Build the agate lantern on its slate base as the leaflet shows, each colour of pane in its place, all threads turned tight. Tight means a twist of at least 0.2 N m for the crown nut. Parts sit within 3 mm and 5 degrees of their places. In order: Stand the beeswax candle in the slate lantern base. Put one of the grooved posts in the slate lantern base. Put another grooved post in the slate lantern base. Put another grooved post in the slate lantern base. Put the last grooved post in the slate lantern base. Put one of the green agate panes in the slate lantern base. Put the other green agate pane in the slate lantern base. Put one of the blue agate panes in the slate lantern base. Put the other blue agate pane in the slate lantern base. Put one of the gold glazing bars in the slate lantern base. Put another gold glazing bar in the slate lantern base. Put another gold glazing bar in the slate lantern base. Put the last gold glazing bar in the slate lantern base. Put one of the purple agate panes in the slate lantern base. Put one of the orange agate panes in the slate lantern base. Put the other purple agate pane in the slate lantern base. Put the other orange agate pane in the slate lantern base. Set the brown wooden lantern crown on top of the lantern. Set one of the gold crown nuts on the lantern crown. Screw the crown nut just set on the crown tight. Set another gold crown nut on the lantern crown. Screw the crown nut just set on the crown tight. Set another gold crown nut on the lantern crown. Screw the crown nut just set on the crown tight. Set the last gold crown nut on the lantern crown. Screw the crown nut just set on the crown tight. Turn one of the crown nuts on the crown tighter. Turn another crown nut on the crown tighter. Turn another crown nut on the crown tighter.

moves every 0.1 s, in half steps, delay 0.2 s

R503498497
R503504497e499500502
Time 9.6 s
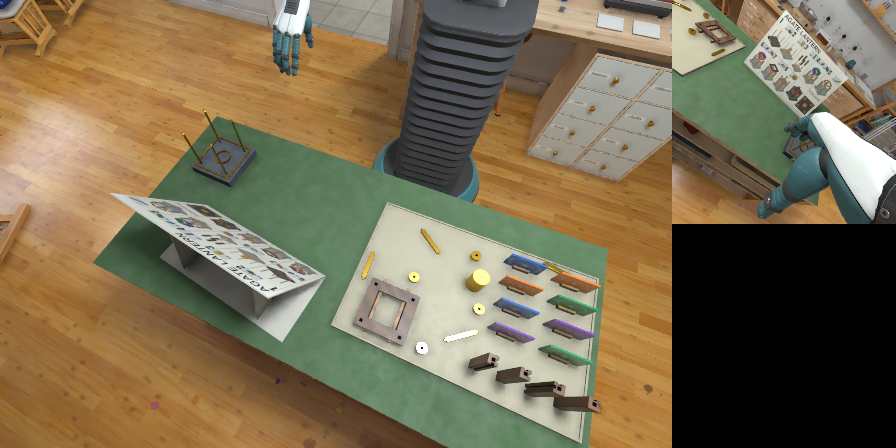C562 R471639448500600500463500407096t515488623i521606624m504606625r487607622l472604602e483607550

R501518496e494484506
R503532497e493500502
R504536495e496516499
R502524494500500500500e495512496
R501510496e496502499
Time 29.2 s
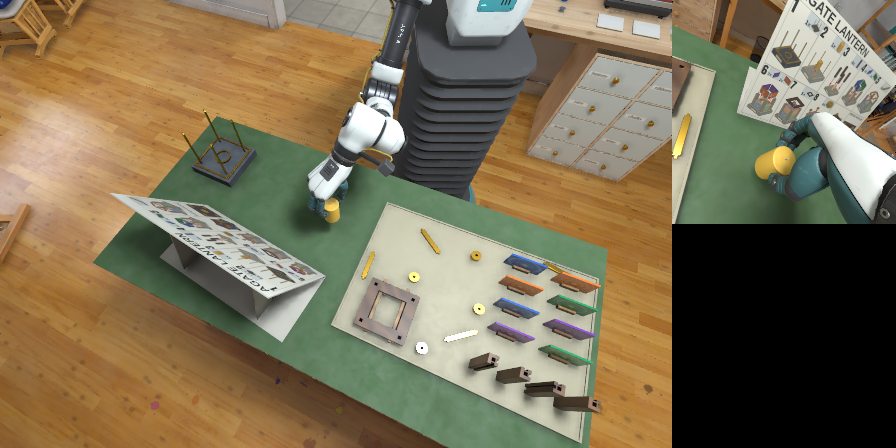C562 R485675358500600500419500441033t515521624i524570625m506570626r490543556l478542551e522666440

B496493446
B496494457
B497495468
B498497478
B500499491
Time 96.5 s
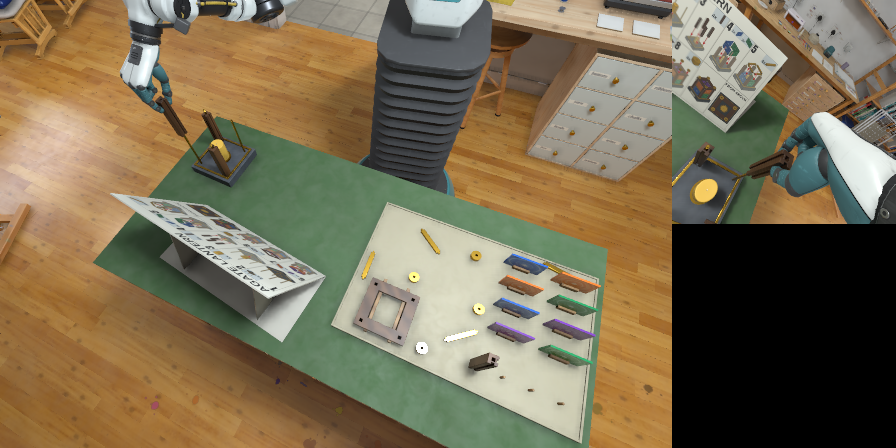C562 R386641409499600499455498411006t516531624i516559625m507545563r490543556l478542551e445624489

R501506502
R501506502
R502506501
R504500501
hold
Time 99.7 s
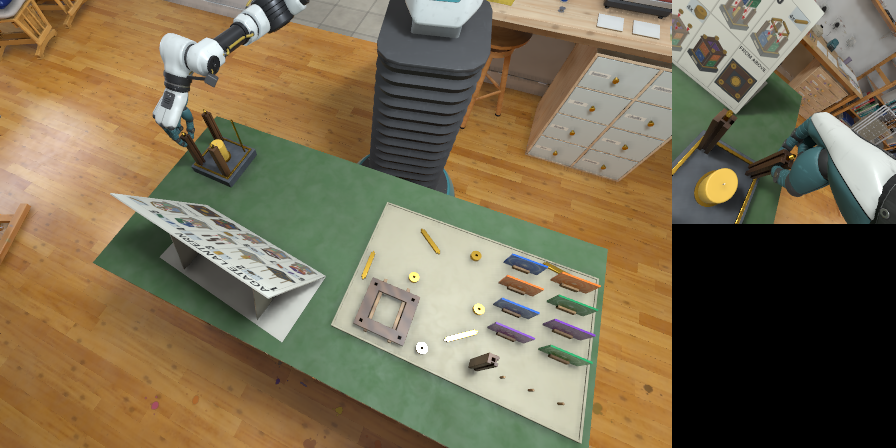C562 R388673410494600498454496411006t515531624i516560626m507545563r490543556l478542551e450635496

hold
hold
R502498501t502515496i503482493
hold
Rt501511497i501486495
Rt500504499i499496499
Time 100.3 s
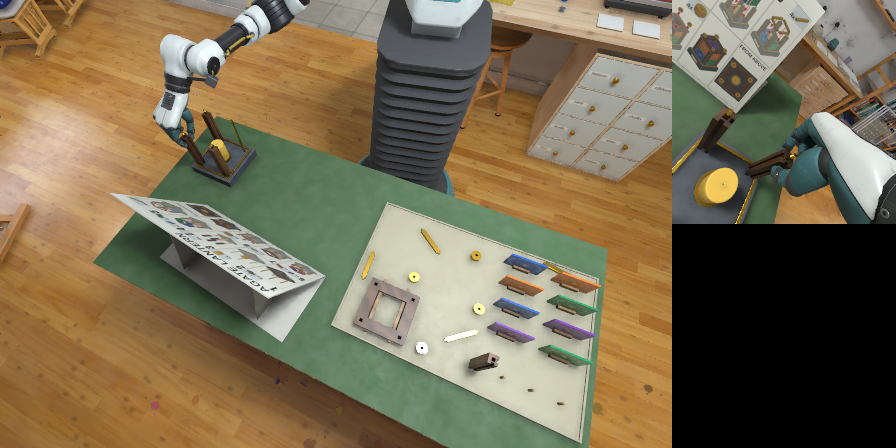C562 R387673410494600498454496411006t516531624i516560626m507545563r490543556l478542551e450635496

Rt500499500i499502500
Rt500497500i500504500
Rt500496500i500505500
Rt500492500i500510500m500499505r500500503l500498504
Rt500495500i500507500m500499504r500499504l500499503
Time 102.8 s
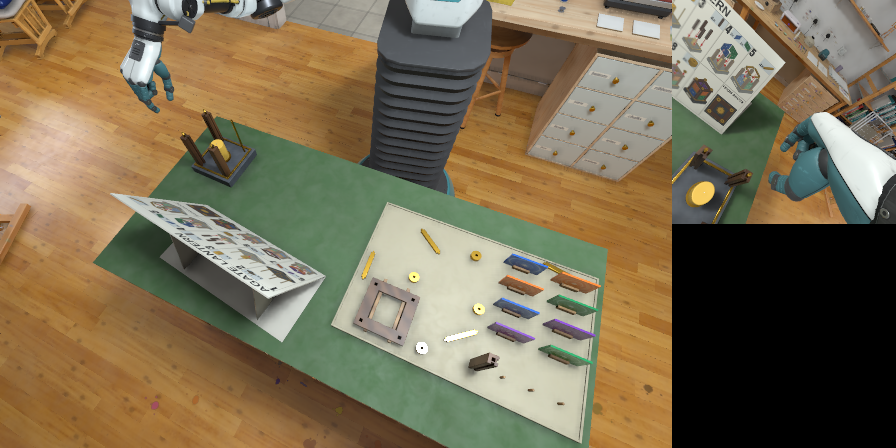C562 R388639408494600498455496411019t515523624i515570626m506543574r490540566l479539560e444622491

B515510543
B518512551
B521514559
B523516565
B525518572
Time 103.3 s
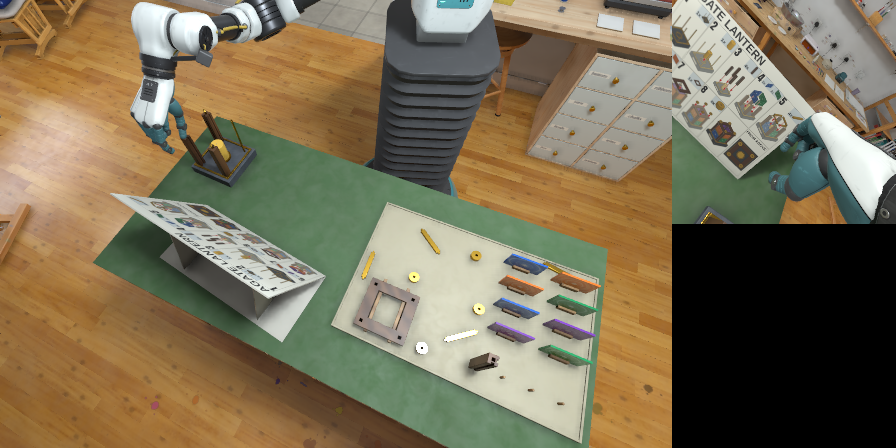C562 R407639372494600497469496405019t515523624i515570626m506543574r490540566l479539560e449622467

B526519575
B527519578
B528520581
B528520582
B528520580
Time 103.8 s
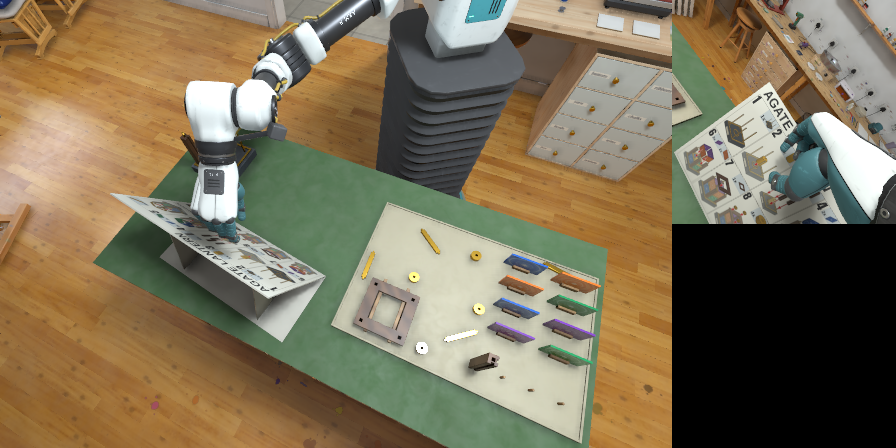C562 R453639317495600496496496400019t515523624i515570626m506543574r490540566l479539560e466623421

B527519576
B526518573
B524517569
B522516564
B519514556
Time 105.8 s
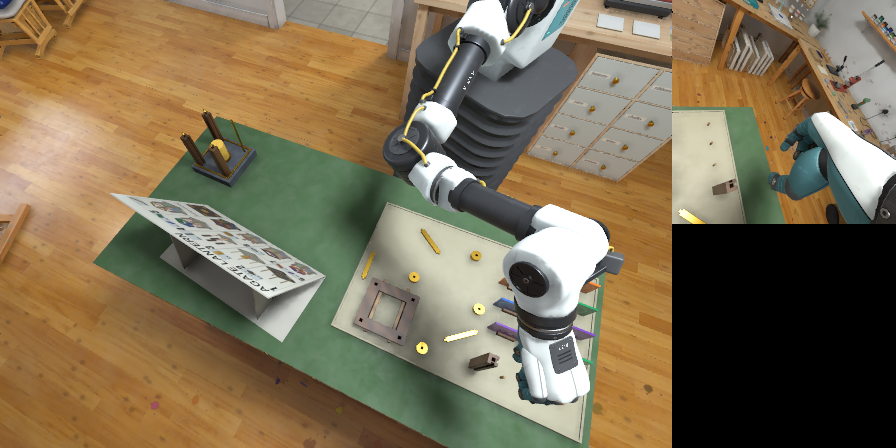C562 R568642258498600496531497405020t515522625i515571626m506543574r490540566l479539560e533623352

R505546525503562497500
R505556525503562497500
R503566524502560499500
R502576520502546499500
R502582513502528501500
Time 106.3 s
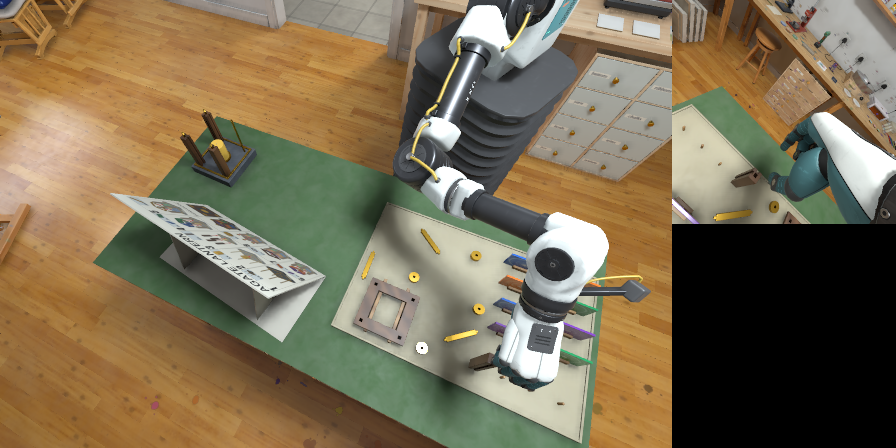C562 R569655264500600499475499403021t515522624i515572626m506543575r490540566l479539560e539636355

R500576506500512500500
R501564504
R501546504500500500500
R501530504
R501512502
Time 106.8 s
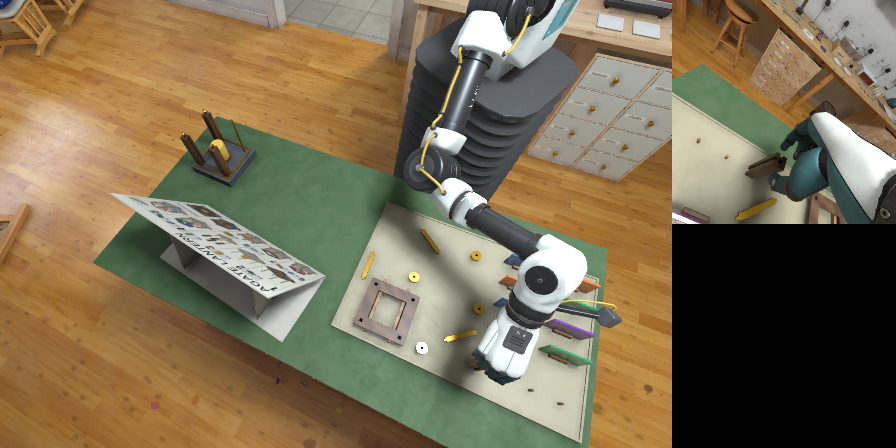C562 R569675266500600500458500409021t515522624i515572626m506543575r490540566l479539560e547648360

hold
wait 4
R500496500
hold
hold
hold
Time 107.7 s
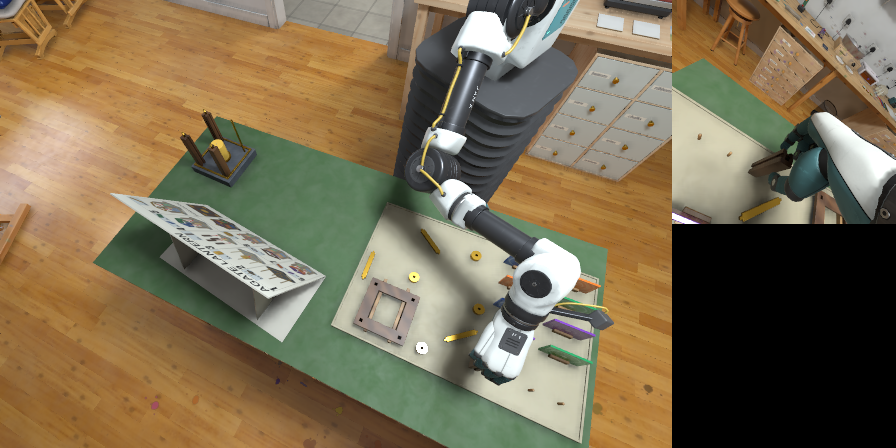C562 R569678266500600500458500409021t515522624i515572626m506543575r490540566l479539560e548650361

Rt500504500i500494500
hold
Rt500504500i500494499
Rt500504500i500494499
Ri500495500
Rt500503500
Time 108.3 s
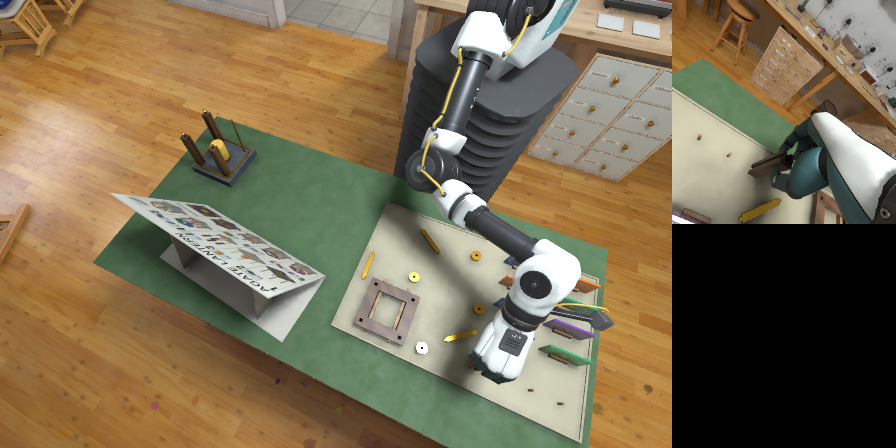C562 R569678266500600500458500409014t515526624i516566625m506543574r490540566l479539560e548650361

Rt500504500i500496500
Ri500495500
Rt500501500i500498500
Rt500505499i501494498m500500499r500500499
Rt501512496i502488495m500500497r500500497l501501498
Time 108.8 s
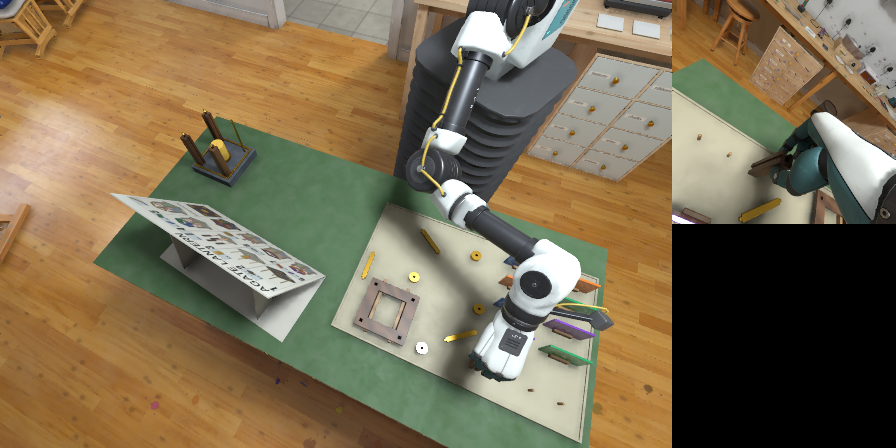C562 R569678266500600500458500409008t515529624i515561626m506543574r490540566l479539560e548650361

Rt502517494i503484493
R501488502i502485495m500500497r500500497l501501497
R501476502t501517495m500500497r500500497
R501460502i502485495m500500497r500500497l500500498
R501448504i503484494m500500497r500500497l500500498
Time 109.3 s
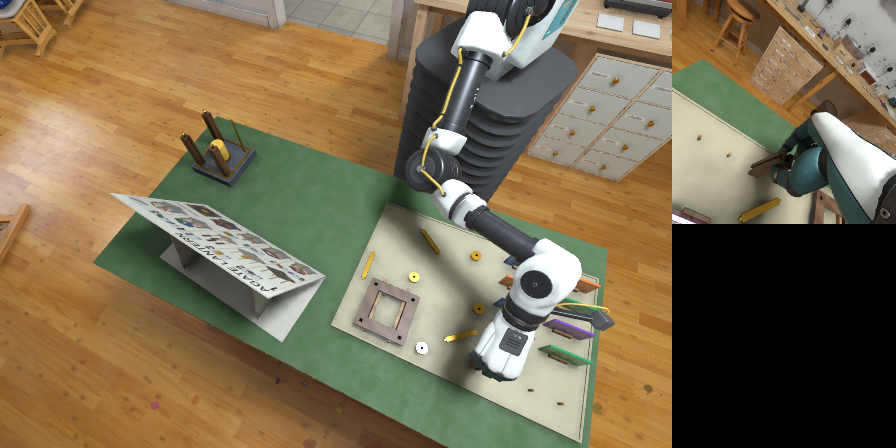C562 R569677266500600500458500409006t516531624i516560625m506544571r490540563l479540557e548650361

R499442504
R499446502m500500497r500500497l500501498
R501462502
R501482502m500500497r500501498l500501498
hold
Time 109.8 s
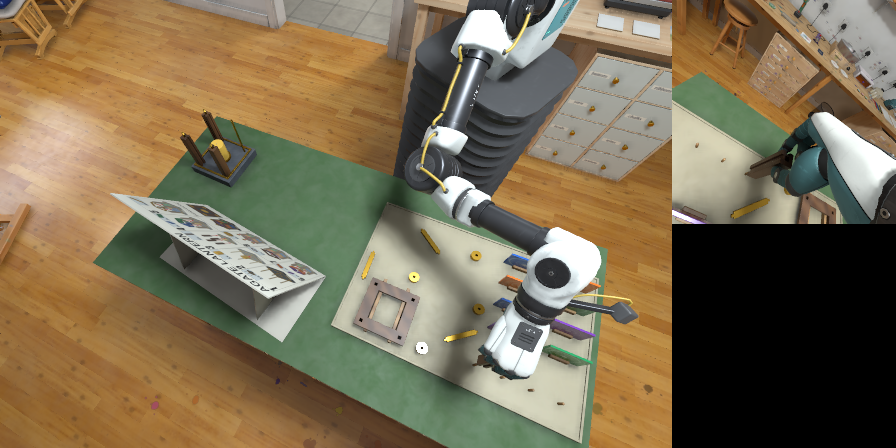C562 R569665266500600500458500409006t515531624i516559625m506544567r490540559l479540554e547645358

Rt502516495m500500497r500501498l500501498
hold
R499482502
R501456502m500501499r499502499
R501426502
R501404504
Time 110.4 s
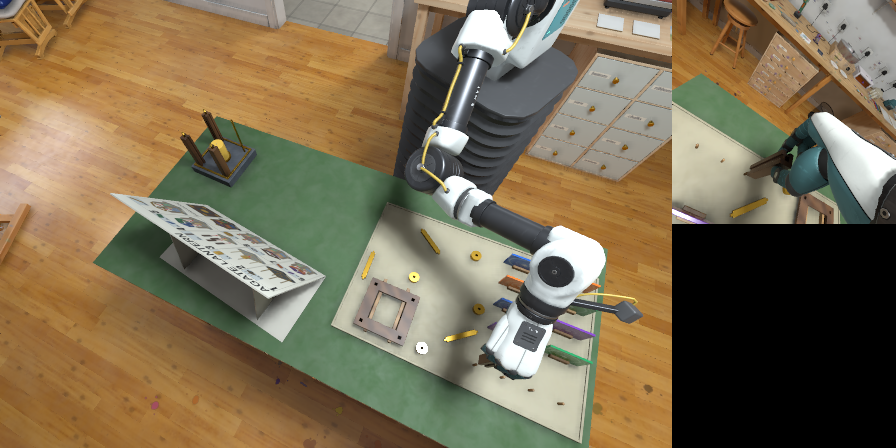C562 R569663266500600500458500409006t515531624i516559625m506544563r491541556l478542551e547644357

R499392504
R501390502
R501402502
R501428502
R499452502
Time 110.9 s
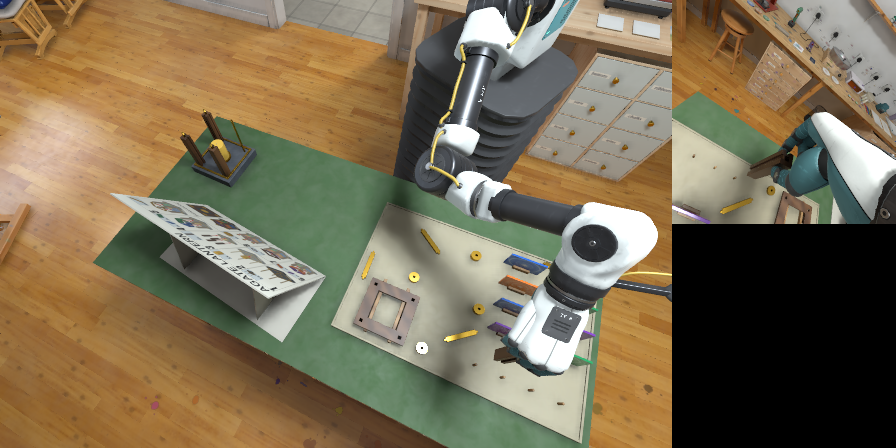C562 R569639266500600500458500409006t515531624i516559625m506545563r490543556l478542551e551636349

hold
R501492504
hold
hold
hold
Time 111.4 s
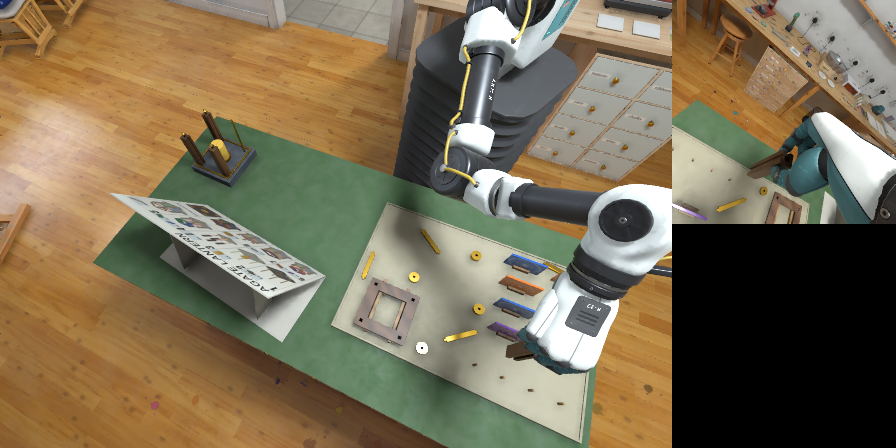C562 R569629266500600500458500409006t515531624i516559625m506545563r490543556l478542551e556632346

hold
B500500496
B500500489
B500500481
Rt503516495 B500500474
B499500466
B499500459
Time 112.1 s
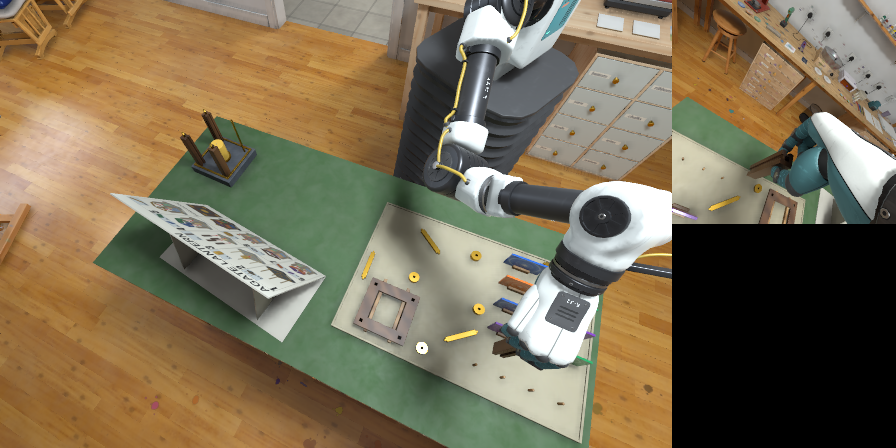C562 R562629268500600500454500411006t515531624i516559625m506545563r490543556l478542551e553632347

B499499452
B499499446
B499500440
B499500434
B499500430
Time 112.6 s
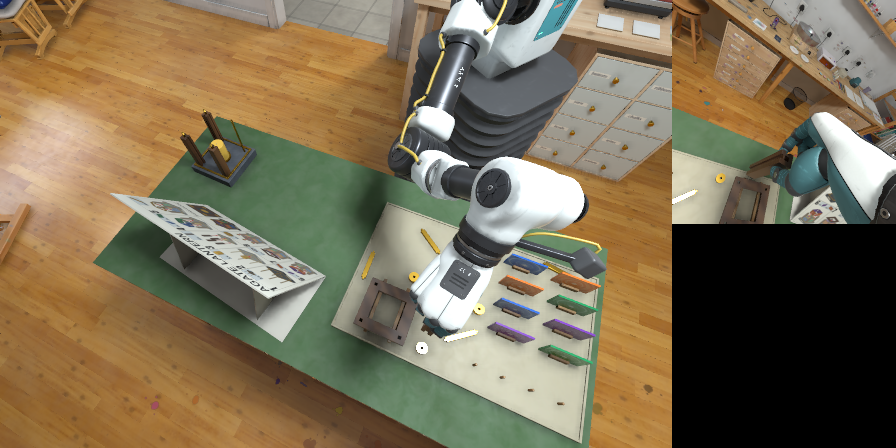C562 R530629279500600500440500420006t516531624i516559625m506545563r490543556l478542551e536632358

B499500427
B499500422
B499499421
B499499418
B499500416
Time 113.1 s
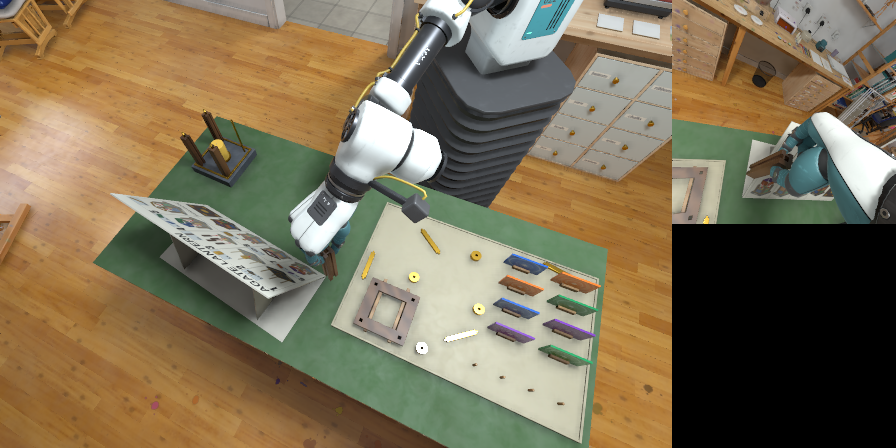C562 R486629307500600500420500440006t516531624i516559625m506545563r490543556l478542551e514632380

B499500415
B499499418
B498499417
B498500419
B499500421
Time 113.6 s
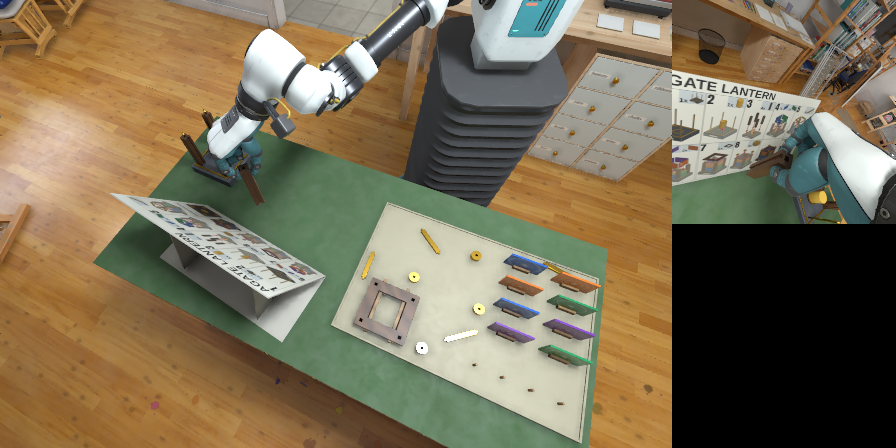C562 R447629352500600500405500467006t516531624i516559625m506545563r490543556l478542551e496632413

B499500425
B499500430
B499500434
B499499438
B499499444
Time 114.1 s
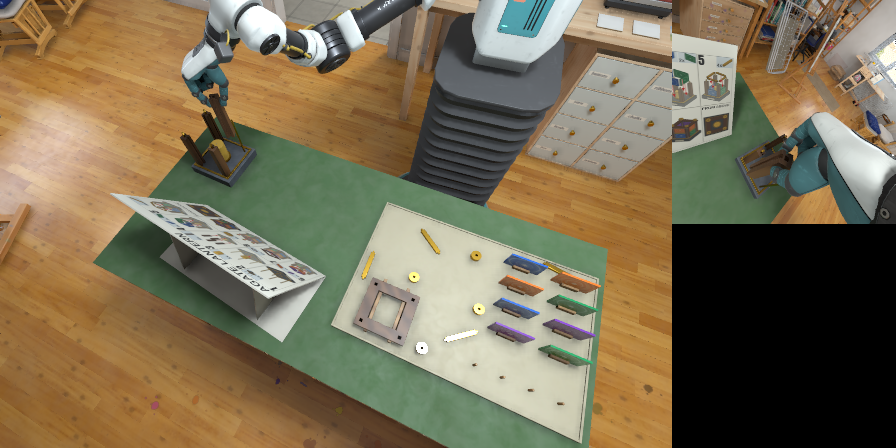C562 R425629401500600500400500495006t516531624i516559625m506545563r490543556l478542551e489632446

B499500451
B500500458
B500500465
B500500472
B499500479
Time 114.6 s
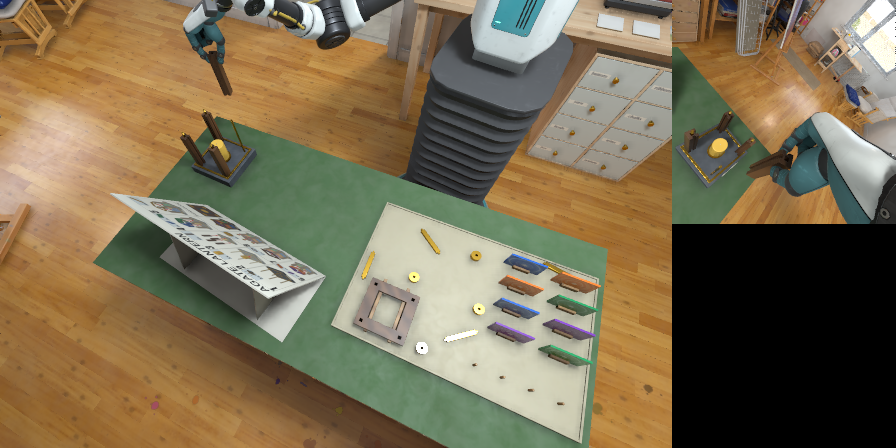C562 R418629437500600500401500514006t516531624i516559625m506545563r490543556l478542551e491632471

B500500487
hold
hold
hold
hold
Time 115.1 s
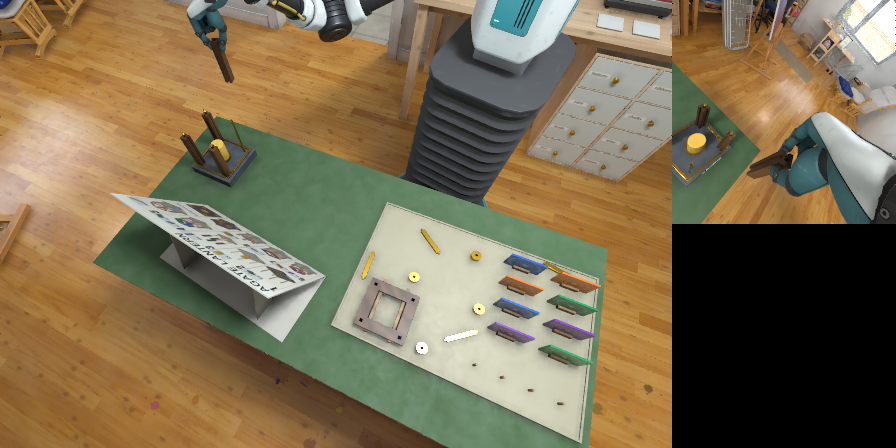C562 R418629448500600500402500520006t516531624i516559625m506545563r490543556l478542551e492632478

hold
hold
R504494472499512502500
R507492437499526502500
R508494398501536502500
R511502382503542503500
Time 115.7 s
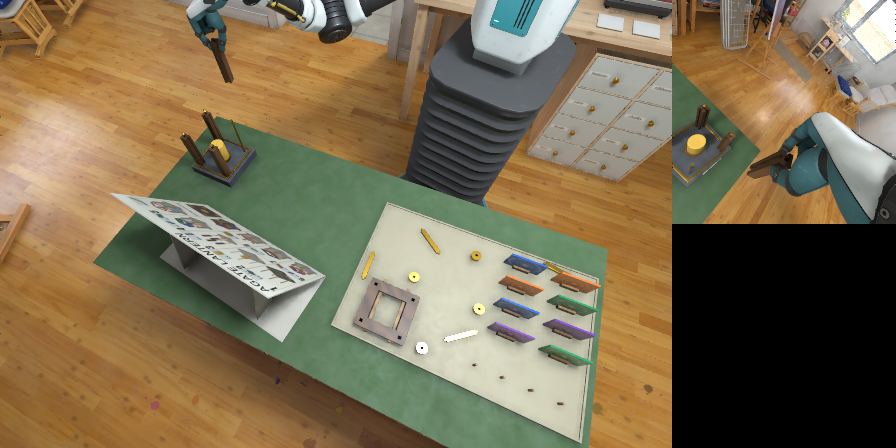C562 R418629446500600500403500523006t516531624i516559625m506545563r490543556l478542551e492633474

R512524401503536503500
R509544438503524503500
R505546478501512502500
R503532497
R504514501
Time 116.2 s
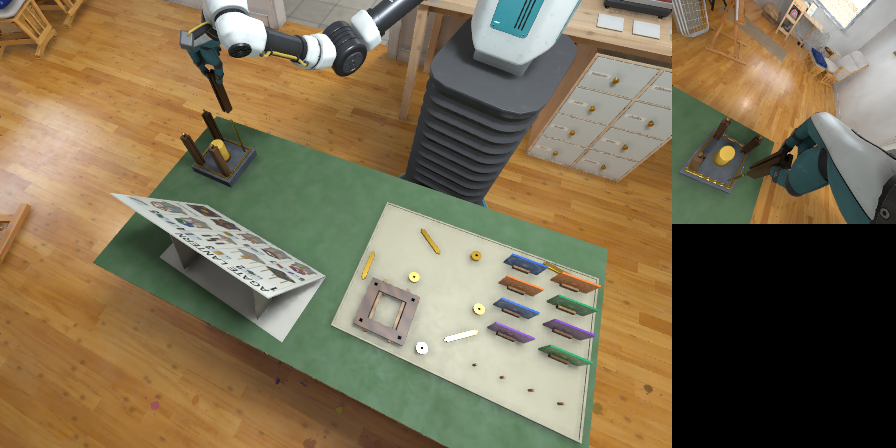C562 R420634421498600502414498551006t516531624i516559625m506545563r490543556l478542551e500631442

hold
hold
hold
hold
R502496501501494498500
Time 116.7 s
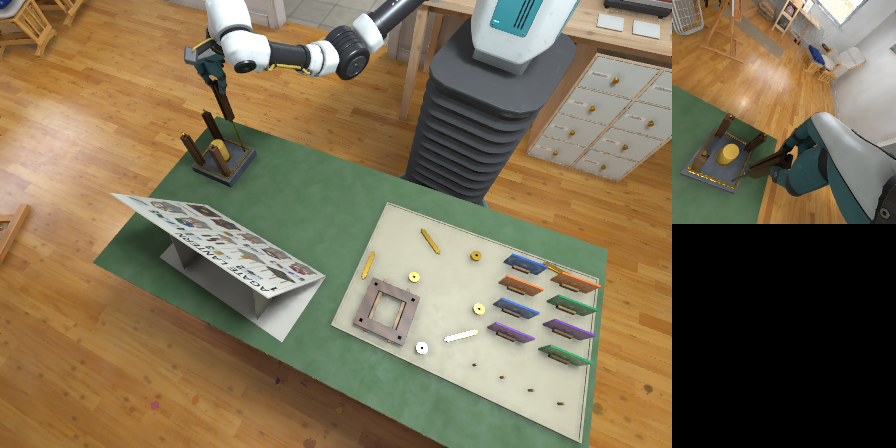C562 R420639421498600502415497553006t516531624i516559625m506545563r490543556l478542551e501633442

R504498501501490498500
R504496501500492500500
R504496501
R502500499
R504504499t500516495
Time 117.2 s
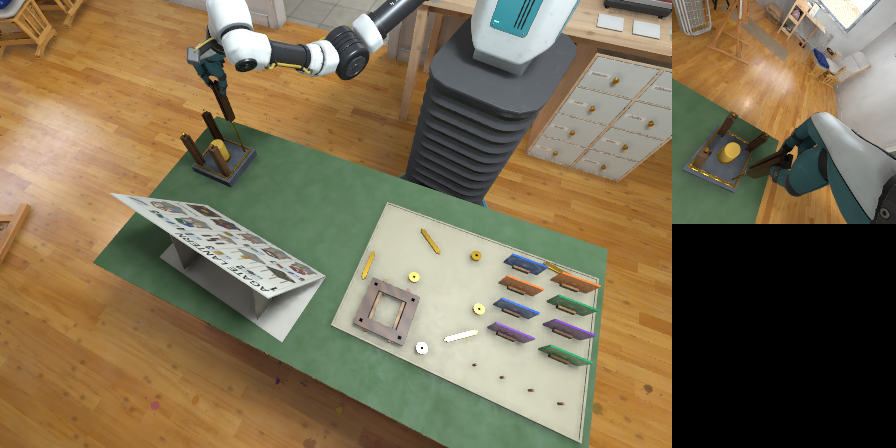C562 R420639421499600502413498548006t516531624i516559625m506545563r490543556l478542551e501634443

R504506501
R504504501
R504496501
hold
hold
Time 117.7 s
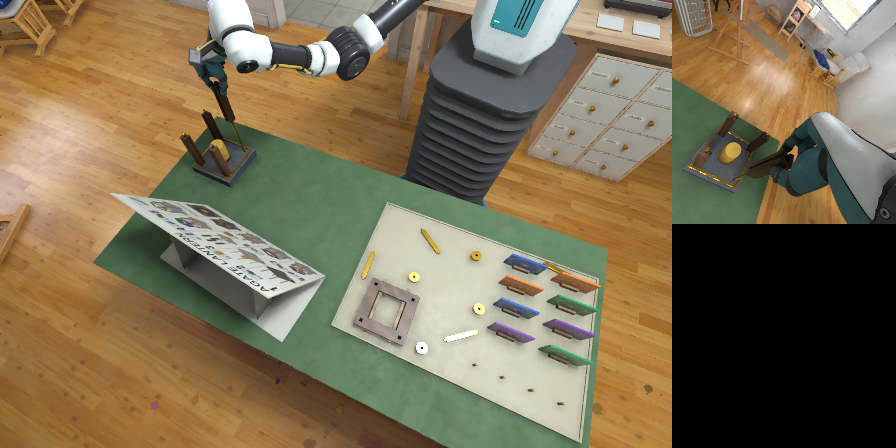C562 R420640421498600502412497548006t516531624i516559625m506545563r490543556l478542551e501634443

hold
hold
hold
R502490501499502502500
R502486501499504502500
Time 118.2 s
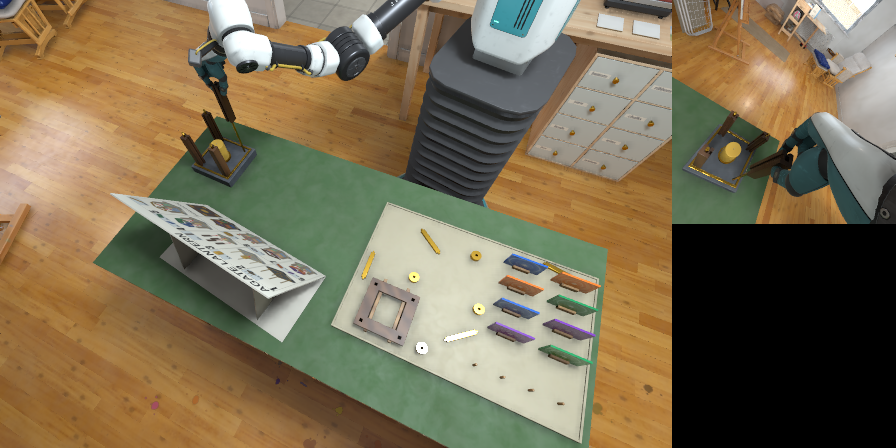C562 R420640421498600502412498548006t515531624i516559625m506545563r490543556l478542551e501634443

R502488499500504500500
R504494499502506501500t502516495
hold
hold
hold
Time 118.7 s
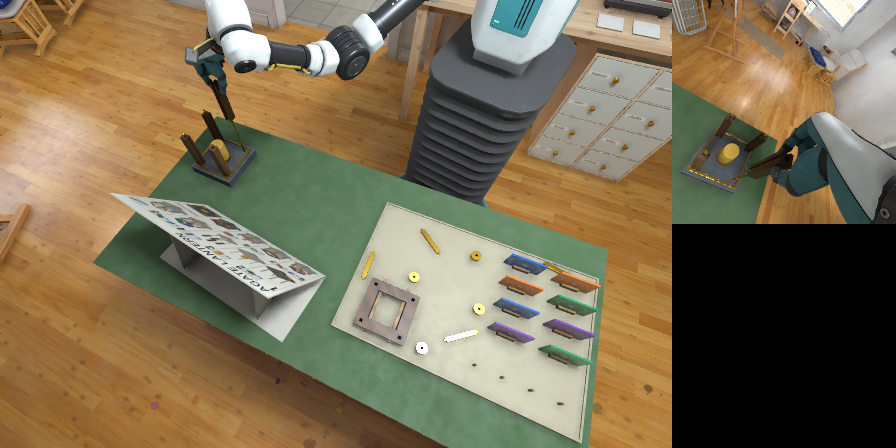C562 R420639421498600503414497552006t515531624i516559625m506545563r490543556l478542551e501633442

hold
R502498501
R502500501
R504502501
R504504501
R504504501
R504504501
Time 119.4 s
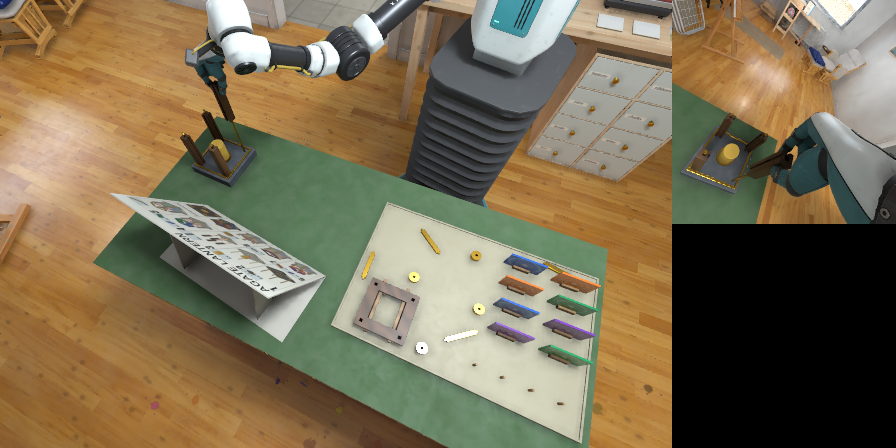C562 R420639421498600503414497552006t516531624i516559625m506545563r490543556l478542551e501634442

R508500502
R510498503
R510498503
R506500502
R504502501
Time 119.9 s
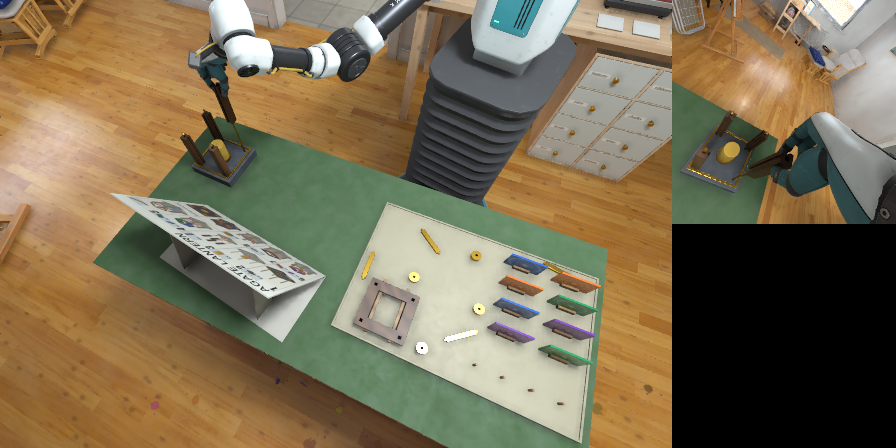C562 R420641421498600502414497552006t516531624i516559625m506545563r490543556l478542551e502635443

R504506501
R504506499
R504504499
hold
hold
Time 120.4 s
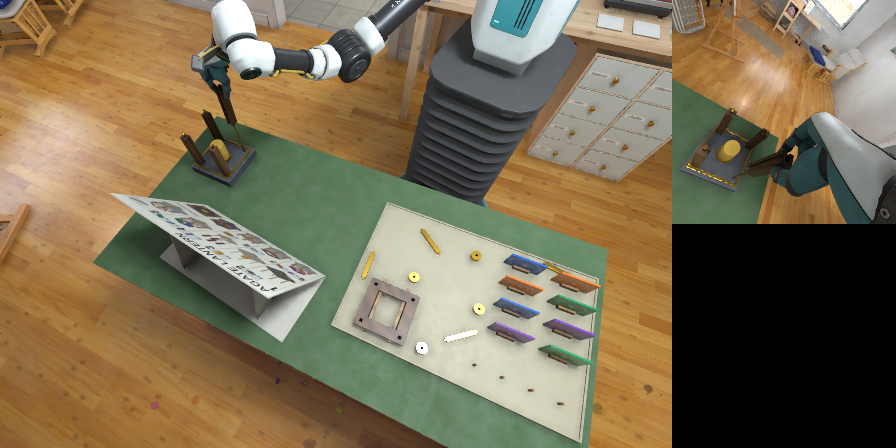C562 R421643421498600503414497552006t516531624i516559625m506545563r490543556l478542551e502637443

Rt503517495i502485495
hold
R500506500501500498500
R494524498502498492500
R494546498502498492500
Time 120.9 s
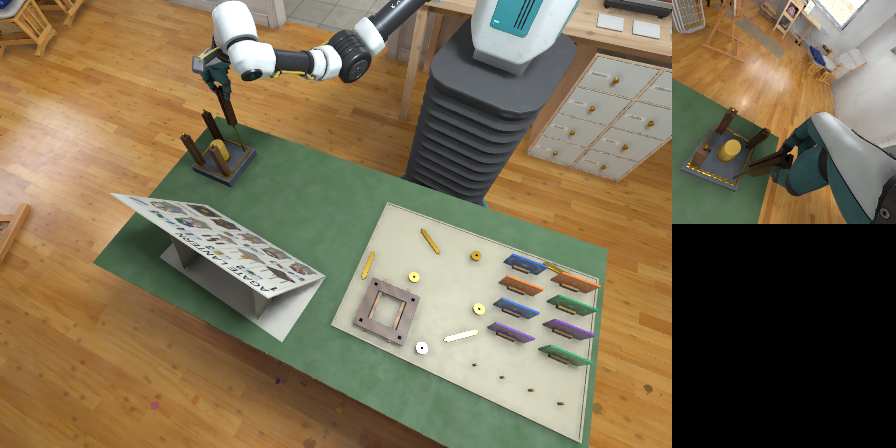C562 R421643421498600503414497552006t517531624i516560625m506545563r490543556l478542551e502637443

R498564499t501515495
R502574501501500498500
R502576501
R502570501
R502560501
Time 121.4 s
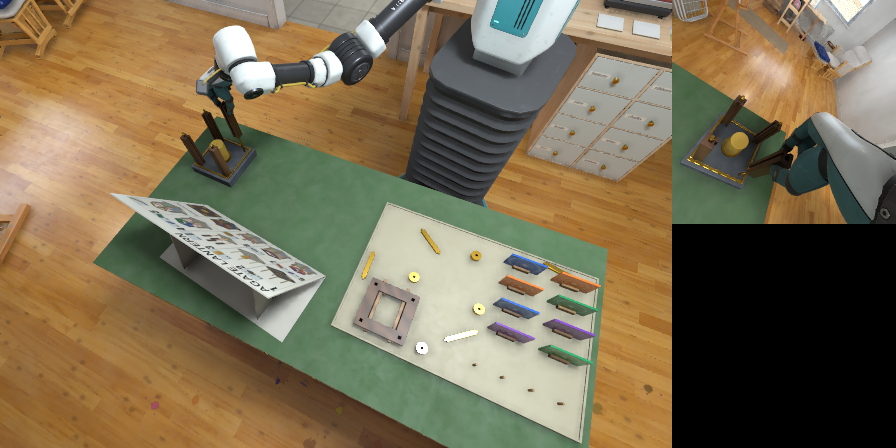C562 R419657421502600504414500551006t517532624i516560626m506545563r490543556l478542551e504640445

R502536501499500502500
R502514501
hold
hold
hold
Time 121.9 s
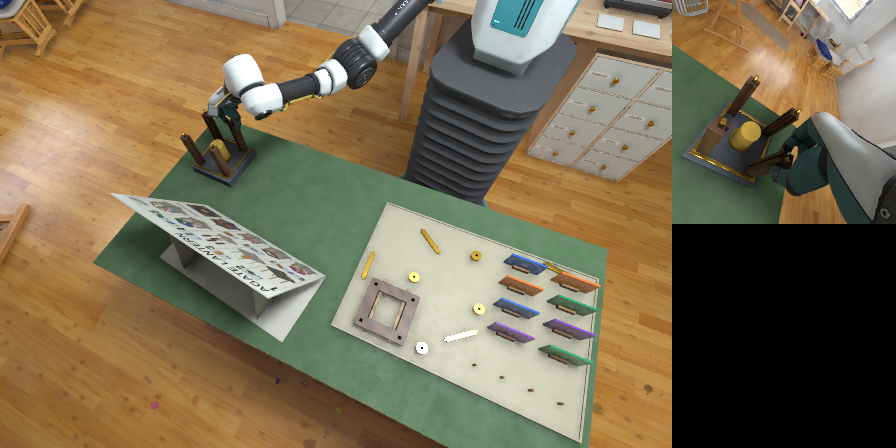C562 R419671421502600504414500551006t517531624i516560625m506545563r490543556l478542551e507645447

R502496501500496500500
R502498501500494500500
R502498501500492500500
R502498501502492501500
R502500501t500516495i502484494
R502502501
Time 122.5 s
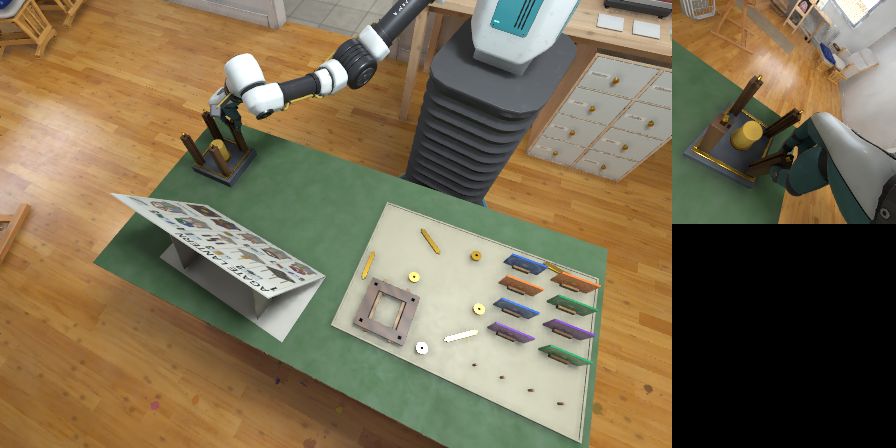C562 R419671421502600504412500547006t517531624i516560625m506545563r490543556l478542551e507646448

R502504501
R502502501
R504500501
R506498502
R506500502
